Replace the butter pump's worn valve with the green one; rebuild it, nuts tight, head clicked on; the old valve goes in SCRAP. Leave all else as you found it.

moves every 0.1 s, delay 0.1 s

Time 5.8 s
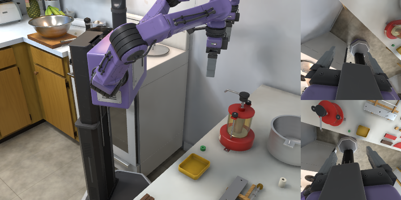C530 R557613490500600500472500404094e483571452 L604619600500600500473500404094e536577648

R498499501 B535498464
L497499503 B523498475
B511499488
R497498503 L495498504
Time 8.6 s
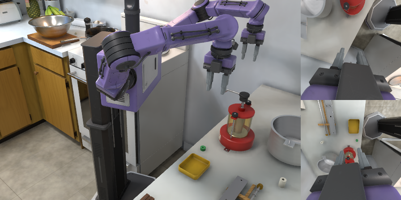C530 R556623473500600500425500566041e478573442 L612630558500600500420500560040e569591628

R493512493500566500500 L496514467500563500500e517521478
R494512492500566500500 L496513468499563500500e516522477
R494512493500566500500e494509490 L496514468499563500500e515523476
R494512492500567500500e494510489 L496513468499563500500e513524475
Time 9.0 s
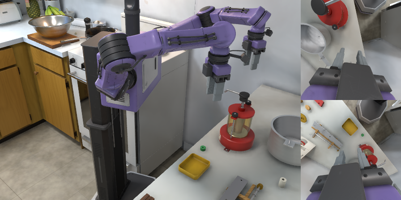C530 R554627470500600500493500600041e475574441 L610635547500600500481500598040e574599620

R493513492500567500500 L497513467500563500500e512524473
R494513492500566500500 L496513467500563500500e511525471
R493513492500566500500 L496514467500563500500e509526470
R494512493500566500500e495511490 L496514468499562500500e507527470
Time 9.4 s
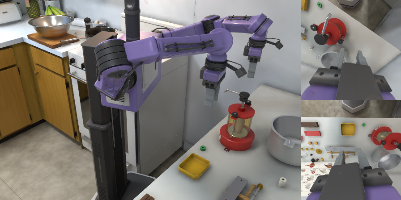C530 R551632468500600500565500576041e473577438 L609639536500600501553500585040e578607610

R493512492500566500500e496513489 L496513469499560500500e505526470
R494512492500566500500e496512490 L497510474499550500500e503522474
R494513492500566500500 L497508480500539499500
R493513493500566501500 L498505489500523499500
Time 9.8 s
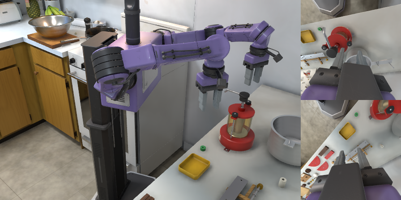C530 R549636465500600500600500509041e471581434 L608643526500600500592500538040e579614601

R493512493500566501500
R493511493500566500500
R494511493500564500500e495513490
R495510493500554500500e497514490
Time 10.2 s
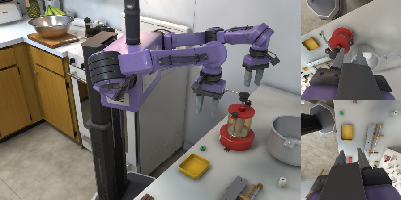C530 R547640462500600500578500437041e468583432 L607644525500600500596500529040e579616600

R496508495500541500500
R498505497500525500500
hold
hold
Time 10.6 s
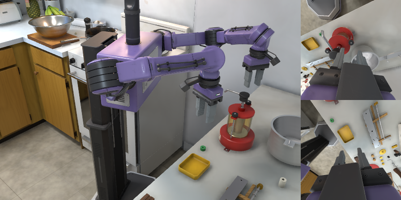C530 R546642461500600500549500413041e468586430 L607644525500600500596500530040e579616600

hold
hold
L500508500500509500500
L500518500500519500500
L500528501500529500500
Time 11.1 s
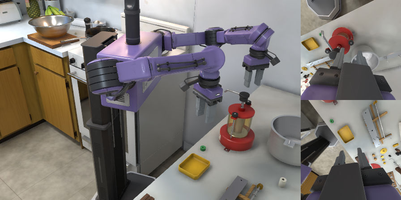C530 R546642461500600500548500413041e468586430 L607645525500600500597500525040e579618600

Re500500500 L500533501500533500500e501536499
R500500500 L500535501500533500500
L500535500500529500500
L500530500500519500500
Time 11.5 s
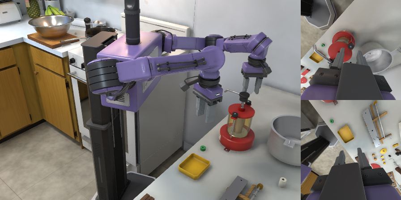C530 R546642461500600500549500413041e468586430 L607656525500600500599500488040e580630600

L500524500
L500520500
L500517500
L500512500
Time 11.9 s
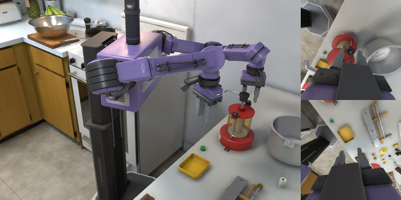C530 R546642461500600500549500413041e468586430 L607664525500600500597500476040e579636600

hold
hold
hold
L500499501500500500460
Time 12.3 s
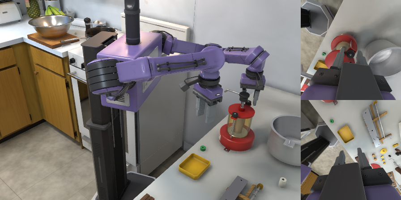C530 R546642461500600500549500413041e468586430 L608667525500600500597500476040e579637600

hold
L500500500
L500500500
L500500500500496500500e500501498
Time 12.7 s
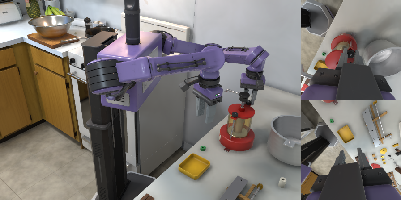C530 R546642461500600500549500413041e468586430 L608667525500600500597500476022e579637600

L500500500500476500500e501496501
L500500500500452500500
L499500500500434500500e503482507
L499500501500427500500
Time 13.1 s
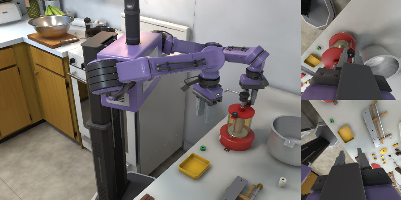C530 R546642461500600500549500413041e468586430 L607667525500600500598500519022e579634601

L500500501500426500500e502481507
L500500501500425500500
L500500501500425500500e501480505
L500500501500425500500
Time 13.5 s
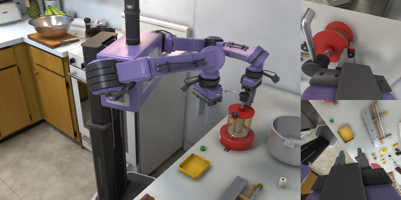C530 R546642461500600500549500413041e468586430 L607666525500600500548500588022e580626604

L500500501500425500500e500479503
L500500501500425500500
L500500501500425500500e499479501
L500500501500425500500
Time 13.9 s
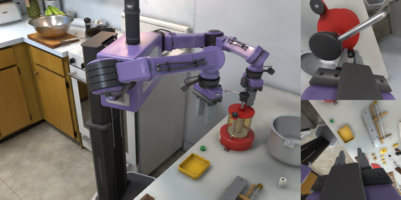C530 R546642461500600500549500413041e468586430 L607666525500600500463500593022e580619604

L500500501500425500500e498481500
L500500501500425500500
L500500501500425500500e497481499
L500500501500425500500
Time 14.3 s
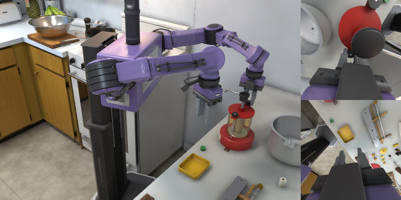C530 R546642461500600500549500413041e468586430 L607666525500600500405500531022e579612604

L500500501500425500500e496481498
L499500501500426500500
L499500501500426500500e495480495
L499500501500426500500
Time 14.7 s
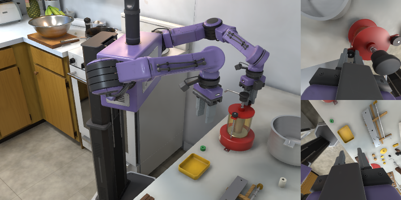C530 R546642461500600500549500413041e468586430 L608666525500600500415500447022e577605604

L499500501500425500500e493479494
L499500501500425500500
L499500501500425500500e492480493
L499500501500425500500
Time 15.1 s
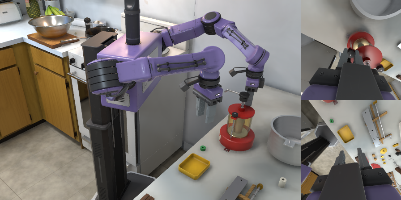C530 R546642461500600500549500413041e468586430 L608666525500600500487500401022e575597602

L499500501500425500500e490479491
L499500501500425500500
L499500501500425500500e488480488
L499500501500426500500
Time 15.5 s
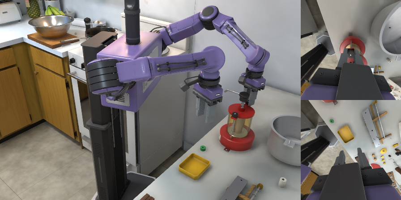C530 R546642461500600500549500413041e468586430 L608666525500600500560500420022e572592599

L498500500500426500500e476470474
L499500501500430500500e466464462
L499500501500449500500
hold
